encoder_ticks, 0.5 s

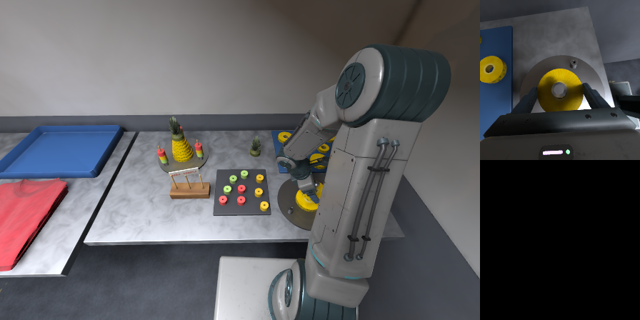R joints 11 24 15 134 -63 46 -32, 415 -112 97, -1 -56 -83, -100 0 0, 89. Torso joints 506. Base. Camera 2 153 715, 66 3 -75, 4 -100 0
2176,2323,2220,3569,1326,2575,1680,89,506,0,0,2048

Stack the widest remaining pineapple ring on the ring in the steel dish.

2146,2410,2187,3570,1234,2540,1796,80,506,0,0,2048
